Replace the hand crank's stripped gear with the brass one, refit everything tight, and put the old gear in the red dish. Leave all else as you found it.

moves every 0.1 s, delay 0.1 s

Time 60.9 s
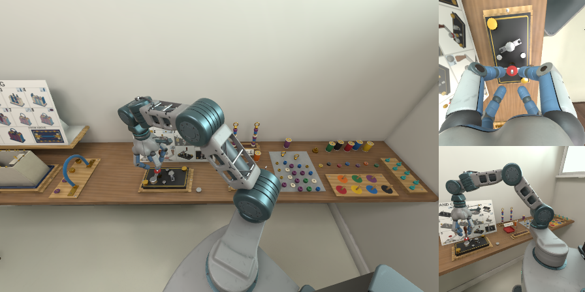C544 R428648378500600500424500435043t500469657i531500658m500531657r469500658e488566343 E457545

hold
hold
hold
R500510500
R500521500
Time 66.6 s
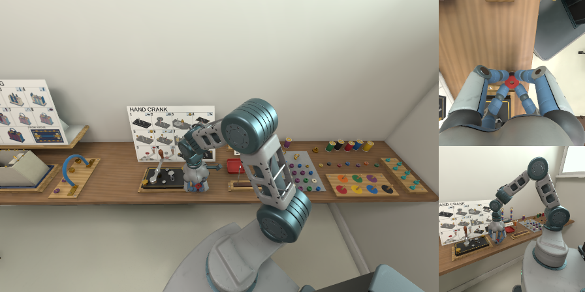C544 R476672363501600500429500429023t500479657i521500658m500521657r479500657e516557329 E457545

R499512500t500508497i485499493m500488495r513499494
R500506500t500507497i486499493m500489495r513499494
Ri486499493r513499494
Ri486499494r513499495
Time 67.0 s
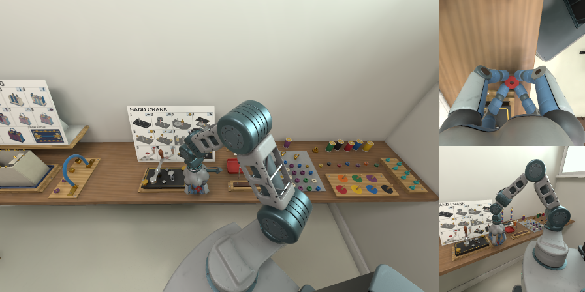C544 R476677363501600500429500429023t500479657i521500658m500521657r479500657e514560330 E457545

Ri486499494r513499495
Rt500505498i489499495m500491496r510499496
Rt500502499i496500498m500497498r503500498
Rt500499500i501500500m500501500r499500500
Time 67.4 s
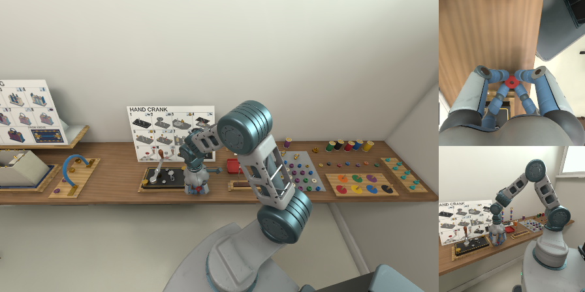C544 R476677363500600500429500429023t500479657i521500658m500521657r479500658e514560330 E457545

Rt500497500i503500500m500503500r497500500
Rt500495500i505500500m500505500r495500500
Rt500491500i510500499m500509500r491500499
Rt500493500i507500499m500506500r493500499
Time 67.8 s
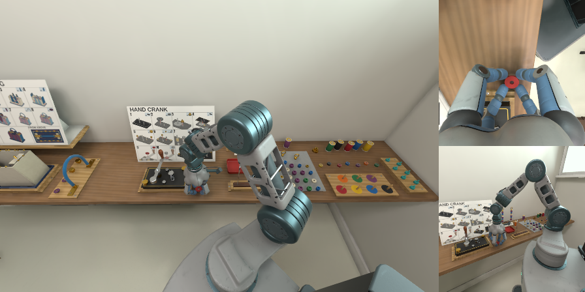C544 R476677363500600500429500429032t500474657i525500658m500526657r474500658e514560330 E457545

Rt500497500i504500500r496500500
Ri501500500
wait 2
R500489500
R499477500
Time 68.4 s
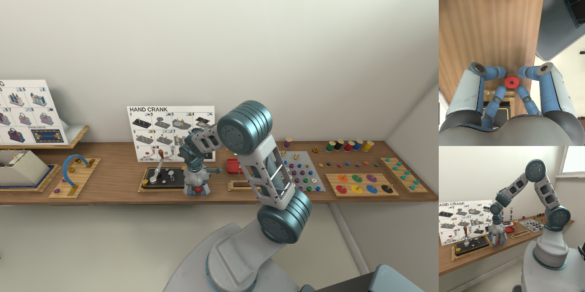C544 R476677363500600500429500429042t500469657i531500657m500530657r469500657e514560330 E457545

R496466501
R492459503
R483456506500501500500
R474458508
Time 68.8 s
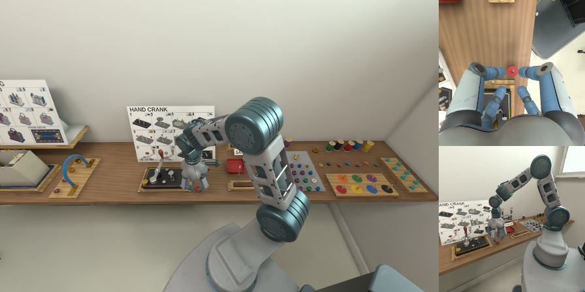C544 R475666363500600500429500429042t500469657i531500657m500530657r469500657e519555326 E457545

R464464511499502500500
R458470513
R455476515500502500500
R452481515500503500500e468511518
